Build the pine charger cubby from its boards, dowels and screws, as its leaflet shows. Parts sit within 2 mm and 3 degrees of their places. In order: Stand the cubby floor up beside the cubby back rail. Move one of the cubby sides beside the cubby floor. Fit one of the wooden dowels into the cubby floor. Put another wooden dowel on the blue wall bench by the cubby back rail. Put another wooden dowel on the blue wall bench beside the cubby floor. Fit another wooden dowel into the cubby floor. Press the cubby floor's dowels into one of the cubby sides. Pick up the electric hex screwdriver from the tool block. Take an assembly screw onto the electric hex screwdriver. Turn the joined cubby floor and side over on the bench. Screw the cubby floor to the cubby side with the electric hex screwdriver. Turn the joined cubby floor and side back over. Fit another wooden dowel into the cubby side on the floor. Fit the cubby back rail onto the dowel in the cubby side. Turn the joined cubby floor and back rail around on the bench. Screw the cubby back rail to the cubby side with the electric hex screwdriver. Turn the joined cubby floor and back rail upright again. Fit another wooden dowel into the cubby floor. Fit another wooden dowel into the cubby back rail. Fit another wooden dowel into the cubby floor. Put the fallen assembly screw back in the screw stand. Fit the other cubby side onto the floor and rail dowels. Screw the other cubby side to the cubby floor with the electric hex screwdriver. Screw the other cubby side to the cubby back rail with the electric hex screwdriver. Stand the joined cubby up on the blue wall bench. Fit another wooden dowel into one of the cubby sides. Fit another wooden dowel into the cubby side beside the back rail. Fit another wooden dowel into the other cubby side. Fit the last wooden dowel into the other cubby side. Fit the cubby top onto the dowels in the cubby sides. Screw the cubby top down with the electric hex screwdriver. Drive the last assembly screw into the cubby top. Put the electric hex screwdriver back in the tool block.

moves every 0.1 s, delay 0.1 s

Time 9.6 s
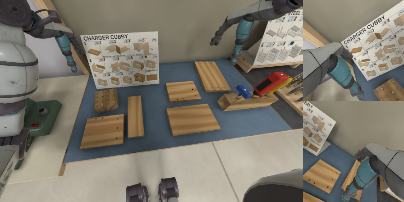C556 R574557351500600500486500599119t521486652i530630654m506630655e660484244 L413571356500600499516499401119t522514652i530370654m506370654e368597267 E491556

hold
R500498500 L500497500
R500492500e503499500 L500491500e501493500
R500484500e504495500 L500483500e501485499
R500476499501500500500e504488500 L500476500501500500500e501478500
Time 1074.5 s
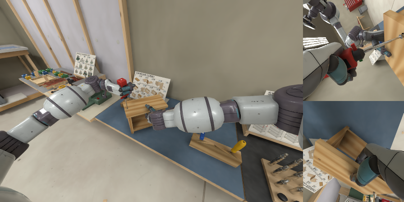C538 R494623388462499592500600501011t518541652i525573654m504573654e604548301 L472580391589504546454512588000t512444640i527462631m508456597e357595297 E518537

Ri503473488 L498503499499502499500
Rt506535485i499476489 L497505500499502498500
L497506500499502497500
Ri501474488
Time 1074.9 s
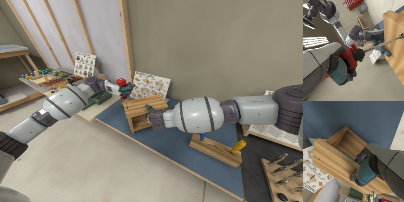C538 R494623388461499592500600501012t520541652i529573654m504573654e604548301 L472580391588503547453513588000t512444640i527462631m508456597e357595296 E518537

L501507500499503500500
Ri498476489 L505508499500503502500
Ri496478491 L506509498500503503500
L504508498
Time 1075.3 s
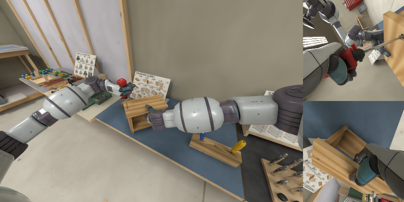C538 R494623388461499592500600501012t522541652i532573654m504573654e604548301 L473581391588505546453512588000t512444640i527462631m508456597e357594296 E518537

Ri498476489 L500508500
L498507501499502497500
L497507501499502496500
L498508500
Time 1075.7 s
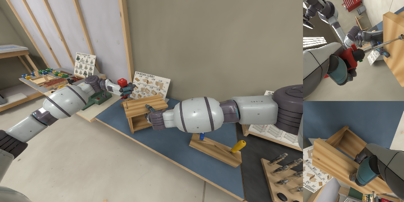C538 R494623388461499592500600501012t521541652i529573654m504573654e604548301 L473581391588507546453511588000t512444640i527462631m508456597e357593297 E518537

Ri500474489 L498508500499503496500
L497508500499503495500
Ri497476489 L497507501
Ri490481492 L500504500500502498500
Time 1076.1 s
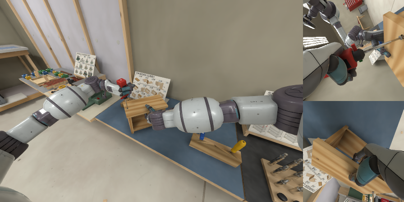C538 R493623388461499592499600501011t523540652i540572654m504573654e604548301 L472580391589505546454513588000t512444640i527462631m507456597e357594297 E518537

Ri491479491 L503503499500502499500
Ri499474488 L502502499
L500502499500502499500
hold
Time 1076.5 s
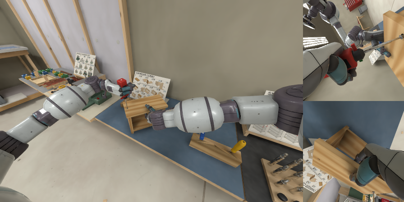C538 R494622388461499592500600501012t520541652i532573654m504573654e604548301 L472580391589505546454513588000t512444640i527462631m508456597e357594296 E518537

Ri497476489
R502500503 L500503500499502499500
L498505501498502498500
L497506501498501497500
